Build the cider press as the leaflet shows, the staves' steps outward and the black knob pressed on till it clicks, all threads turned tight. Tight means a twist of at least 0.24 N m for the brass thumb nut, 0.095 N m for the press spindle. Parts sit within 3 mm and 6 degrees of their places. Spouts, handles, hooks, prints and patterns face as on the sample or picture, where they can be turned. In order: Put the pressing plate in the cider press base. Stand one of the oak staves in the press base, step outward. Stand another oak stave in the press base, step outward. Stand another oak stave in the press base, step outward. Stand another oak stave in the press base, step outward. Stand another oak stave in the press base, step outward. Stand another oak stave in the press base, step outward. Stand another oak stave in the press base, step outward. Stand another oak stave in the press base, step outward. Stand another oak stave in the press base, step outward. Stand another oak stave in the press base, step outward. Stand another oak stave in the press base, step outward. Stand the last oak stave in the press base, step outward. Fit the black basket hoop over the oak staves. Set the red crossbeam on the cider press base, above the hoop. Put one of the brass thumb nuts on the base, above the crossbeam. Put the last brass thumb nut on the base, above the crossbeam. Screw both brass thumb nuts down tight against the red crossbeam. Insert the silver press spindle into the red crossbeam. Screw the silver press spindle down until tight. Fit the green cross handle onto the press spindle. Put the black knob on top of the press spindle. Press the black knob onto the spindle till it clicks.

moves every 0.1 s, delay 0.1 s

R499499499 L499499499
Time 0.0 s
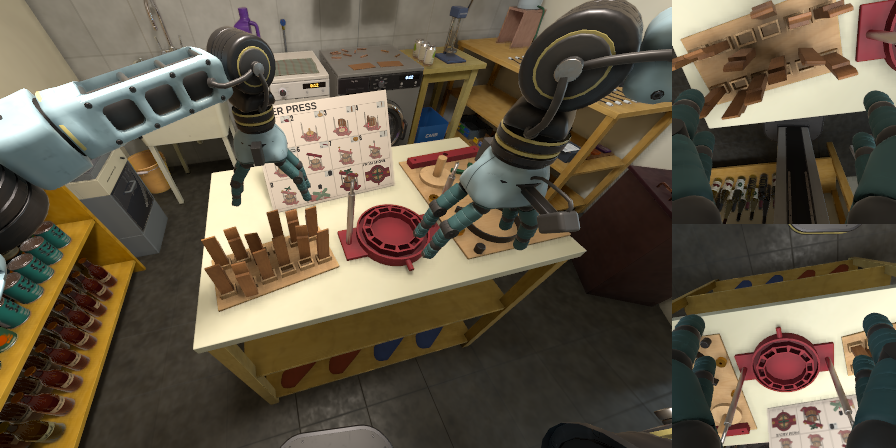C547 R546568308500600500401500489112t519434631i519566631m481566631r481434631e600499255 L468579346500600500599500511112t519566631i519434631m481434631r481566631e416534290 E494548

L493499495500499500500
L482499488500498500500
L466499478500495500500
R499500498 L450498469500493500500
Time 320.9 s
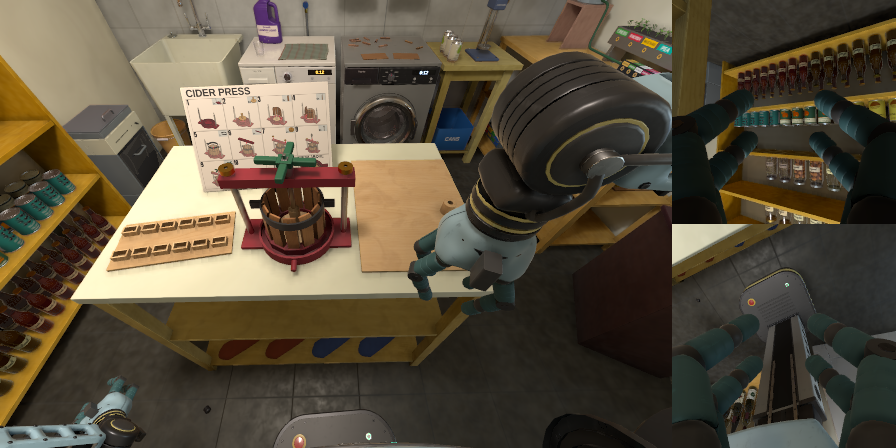C549 R535574289500600500593500464034t519475631i519525631m481525631r481474631e610526277 L357689271432562540449500414044t519530631i519470631m481471631r481529631e379581243 E496550

B490503482
hold
hold
hold
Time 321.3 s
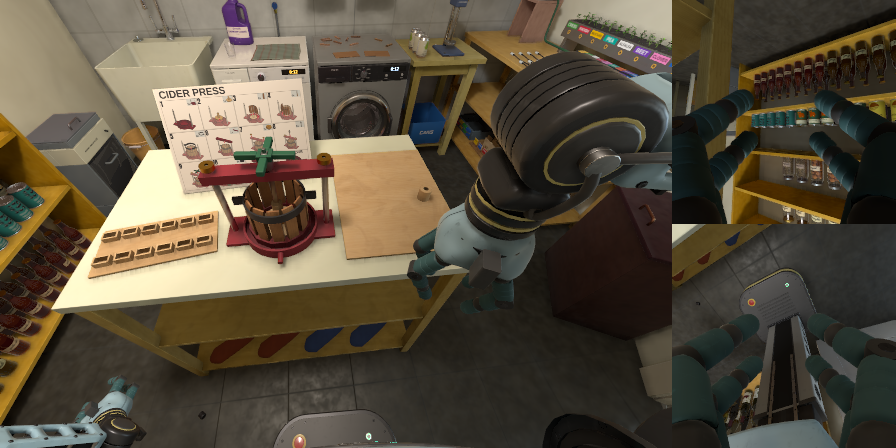C549 R535574289501600500593500464034t519475631i519525631m481525631r481474631e610526277 L357689272432562540449500414044t519530631i519470631m481471631r481529631e380581243 E496550

hold
hold
hold
hold
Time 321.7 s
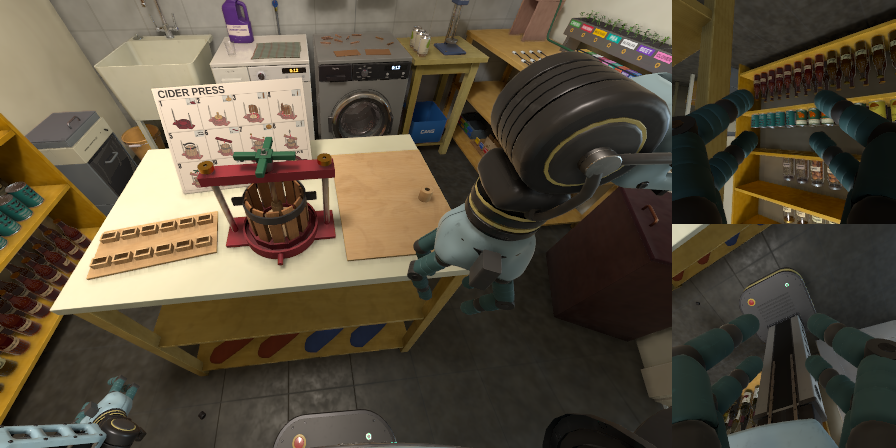C549 R535574288501600500593499464034t519475631i519525631m481525631r481474631e610526276 L357689271432562540449500414044t519530631i519470631m481471631r481529631e379581242 E496550

hold
hold
hold
hold
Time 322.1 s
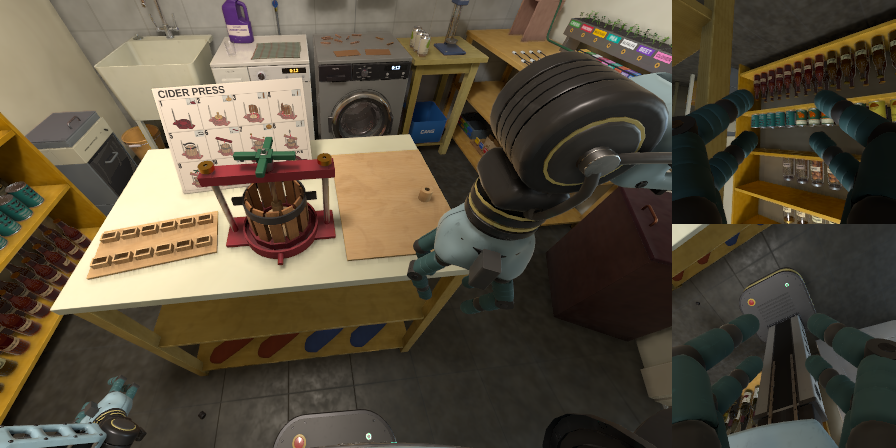C549 R535574288501600500593499464034t519475631i519525631m481525631r481474631e610526276 L357689271432562540449500414044t519530631i519470631m481471631r481529631e380581242 E496550

E505501
E524505
E553511
E586518
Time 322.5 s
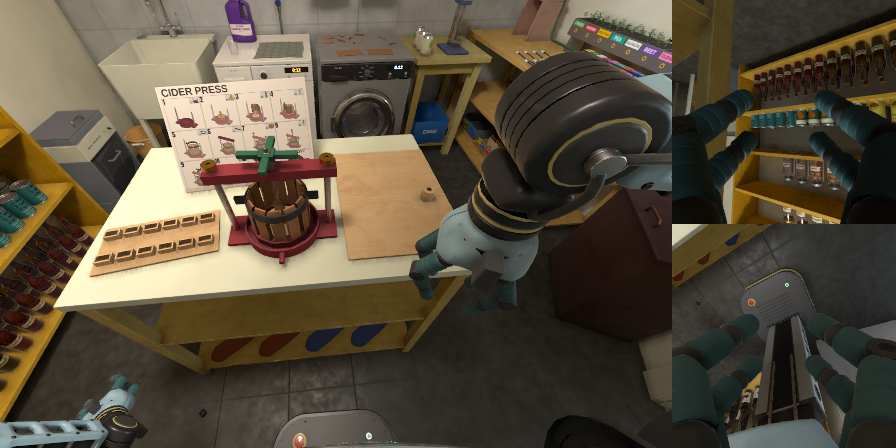C550 R536574288501600500592499462034t519475631i519525631m481525631r481474631e611526274 L358689274433562542447500415044t519530631i519470631m481471631r481529631e380580244 E497550

E617525
E641530
E656533
E659534
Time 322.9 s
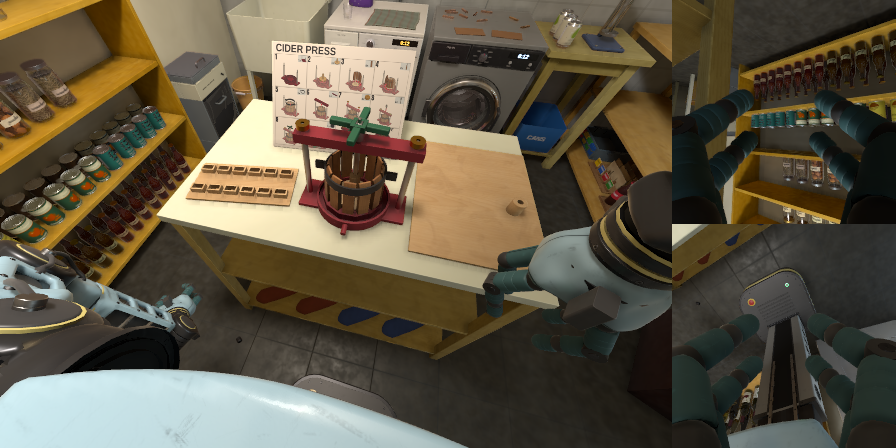C555 R556572269500600500569499428034t519475631i519525631m481525631r481474631e619524226 L388687329456562565417500444044t519530631i519470631m481471631r481529631e395579292 E521555

E652533
E634529
E608523
E573515
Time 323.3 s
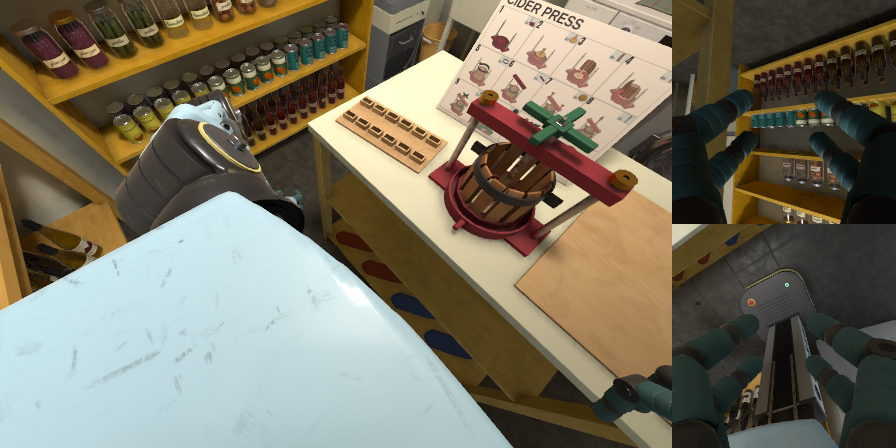C562 R567570230500600499512499401034t519475631i519525631m481525631r481474631e592522158 L467685378503562579400500504044t519530631i519470631m481471631r481529631e452577345 E558563

hold
hold
hold
hold
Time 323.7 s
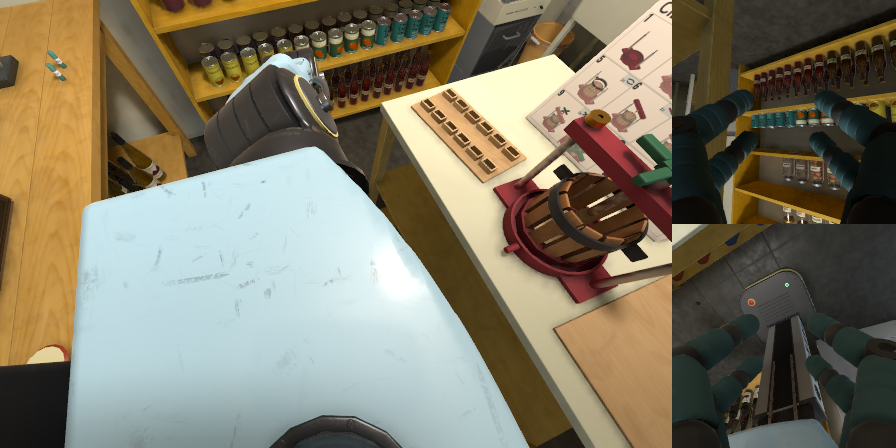C565 R564569214500600499488499401034t519475631i519525631m481525631r481474631e571521139 L503684383522562575404500529044t519530631i519470631m481471631r481529631e481576354 E572566

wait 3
R499501499 L500500499
R499503499 L500502499
R499506499e500507500 L500506499e500507500
R499510499e500512500 L499510500e500511500
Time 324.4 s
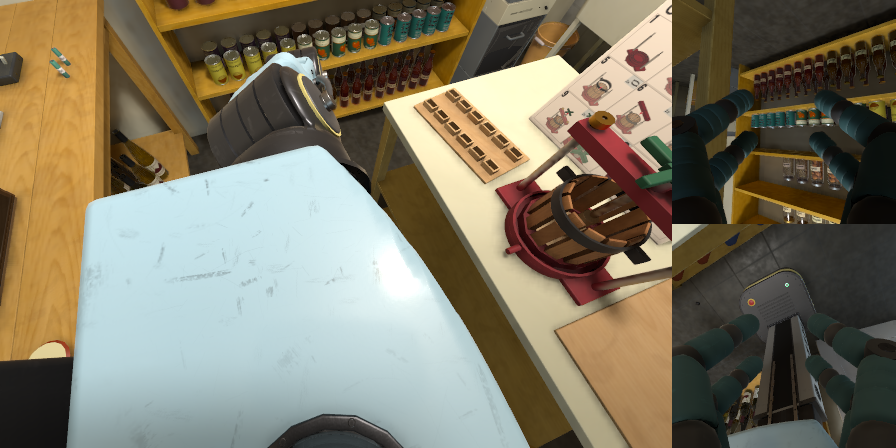C565 R564569214500600499487499401034t519475631i519525631m481525631r481474631e570521138 L504685383523562575404500529044t519530631i519470631m481471631r481529631e481576354 E572566

R500515499e500517500 L499515500e499516501
R500519499e500520500 L499518500e499519501
R499523499e500523500 L500523499e500523500
R499527499e500526500 L500526499e501527499
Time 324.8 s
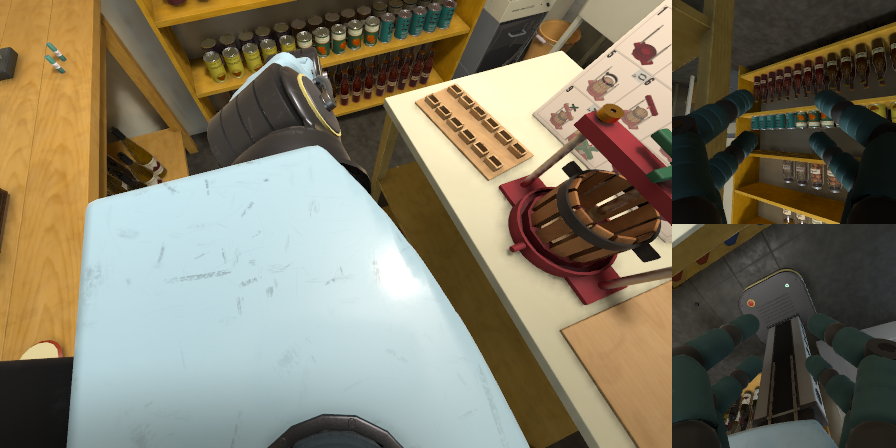C565 R564569214500600499487499401034t519475631i519525631m481525631r481474631e570521138 L504685383523562575404500529044t519530631i519470631m481471631r481529631e481576354 E572566

R499530499e501528500 L500530499e502530498
R499531499e501529500 L499531500e502531498
R499530499e501529500 L499530500e501530499
R499529499e500528500 L499529500e501529499
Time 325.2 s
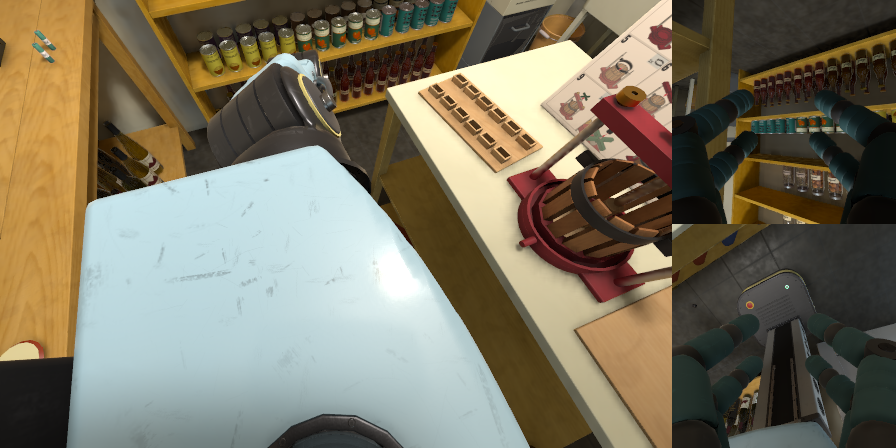C565 R564570214500600499487499401034t519475631i519525631m481525631r481474631e570521138 L504686383523562575404500529044t519530631i519470631m481471631r481529631e482577353 E572566

R499528499e500527500 L500527499e500528500
R499527499e500527500 L500527499e500527500
R499527499e500528500 L500526499e500527500
R499528499e500528500 L499527499e500528500
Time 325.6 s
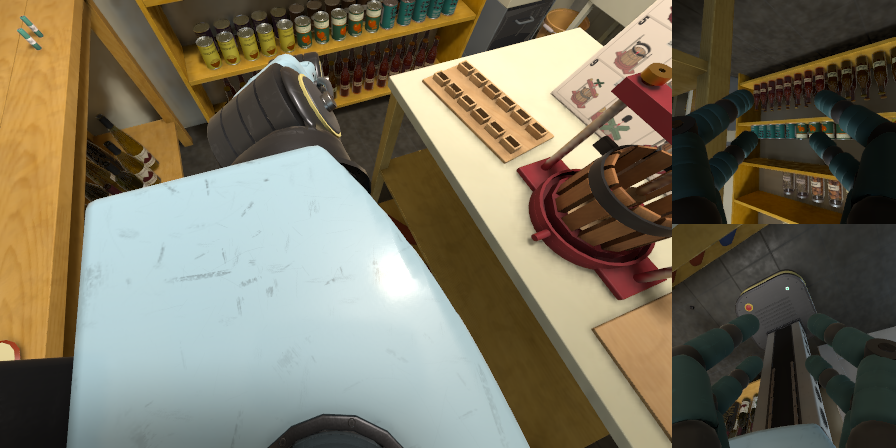C565 R564571214500600499487499401034t519475631i519525631m481525631r481474631e570522138 L504686383523562575404500529044t519530631i519470631m481471631r481529631e482577353 E572566

R500527499e500528500 L500526500e500527501
R500527499e500528500 L500527500e500528500
R499526499e500527500 L500526500e500527501
R499527499e500528500 L499527499e500528500
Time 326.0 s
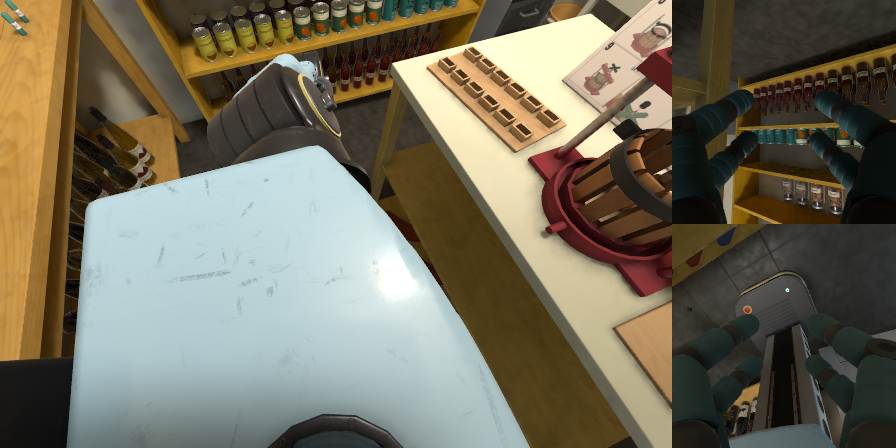C565 R564571214500600499487499401034t519475631i519525631m481525631r481474631e570522138 L504686383523562575404500529044t519530631i519470631m481471631r481529631e482577353 E572566

R499529499e500528500 L499528499e500529500
R499528499e500529500 L499528499e500528500
R499529499e500529500 L500529500e500529500
R499528499e500529500 L500527500e500528500
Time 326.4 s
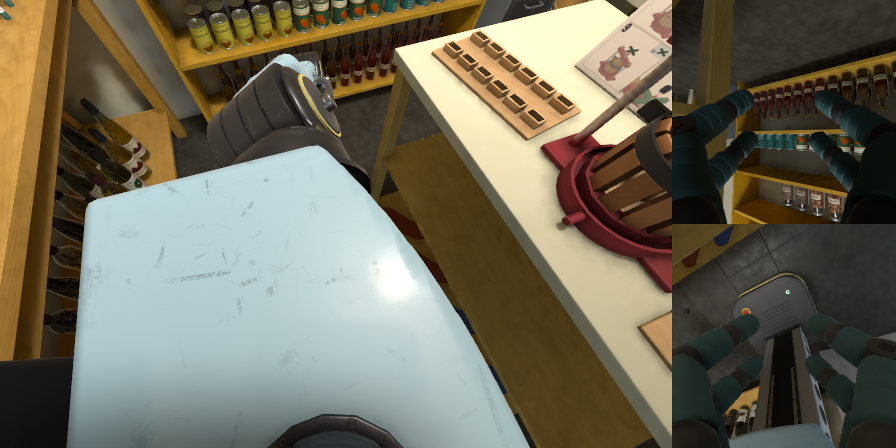C565 R564571214500600499487499401034t519475631i519525631m481525631r481474631e570521138 L504686383523562575404500529044t519530631i519470631m481471631r481529631e482577353 E572566

R500528499e500528500 L500527500e500527500
R500526499e500527500 L500525499e500526500
R499526499e500526500 L500525499e500526500
R499526499e500526500 L500525499e500526500
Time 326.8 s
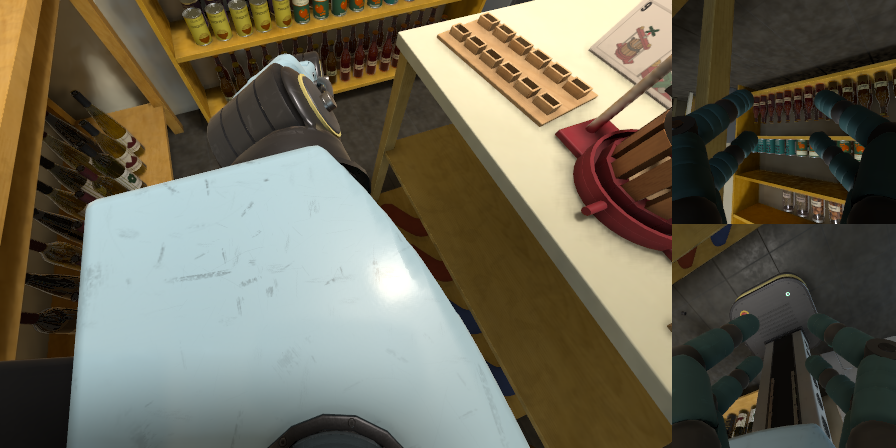C565 R564571214500600499487499401034t519475631i519525631m481525631r481474631e570522138 L504686383523562575404500529044t519530631i519470631m481471631r481529631e482577353 E572566

R499526499e500526500 L499525500e500526500
R499525499e500526500 L499525500e500526500
R499525499e500526500 L499525500e500526500
R499527499e500527500 L500527500e500527500
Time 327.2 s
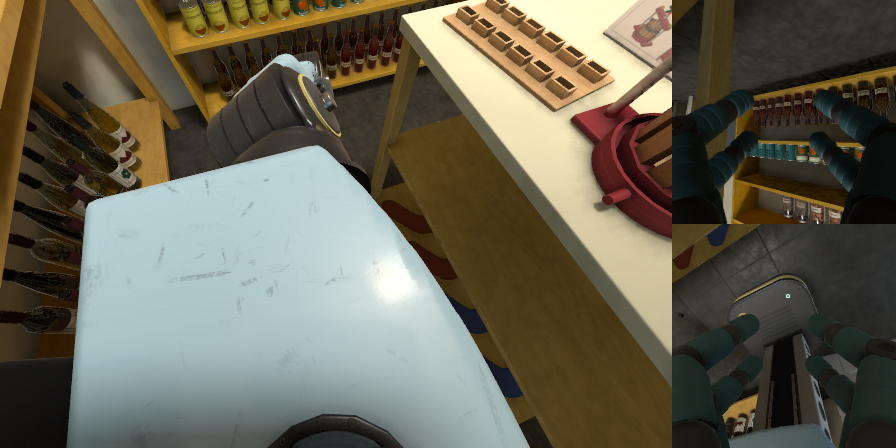C565 R564571214500600499487499401034t519475631i519525631m481525631r481474631e570522138 L504686383523562575404500529044t519530631i519470631m481471631r481529631e482577353 E572566

R500528500e500528500 L500528500e500528500
R500529500e500529501 L500529499e500529500
R500528500e500529501 L500528499e500529500
R499528499e500529500 L500527499e500528500
